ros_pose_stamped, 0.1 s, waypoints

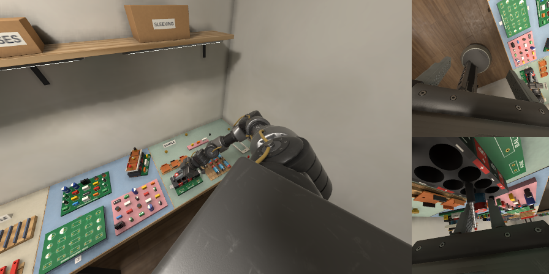R 501 -308 70, 50 50 -71, -71 70 0, 29. L 420 290 558, 0 0 -100, 50 -87 0, 110. Base. Head -52 44. Camera 101 -65 806, 44 -57 -69, -79 -61 0
right_pose: {position: {x: 0.5006, y: -0.3080, z: 0.0703}, orientation: {x: -0.356, y: 0.852, z: 0.145, w: 0.354}}
right_gripper: {position: 0.0288}
left_pose: {position: {x: 0.4204, y: 0.2899, z: 0.5584}, orientation: {x: 0.966, y: 0.258, z: -0.001, w: 0.002}}
left_gripper: {position: 0.1100}
base: {forward: 0.0000, left: 0.0000, turn_left: 0.000}
head: {pan: -0.910, tilt: 0.765}

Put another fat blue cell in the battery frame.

right_pose: {position: {x: 0.5007, y: -0.3082, z: 0.0800}, orientation: {x: -0.356, y: 0.852, z: 0.146, w: 0.355}}
left_pose: {position: {x: 0.4202, y: 0.2900, z: 0.5580}, orientation: {x: 0.968, y: 0.252, z: -0.002, w: 0.002}}
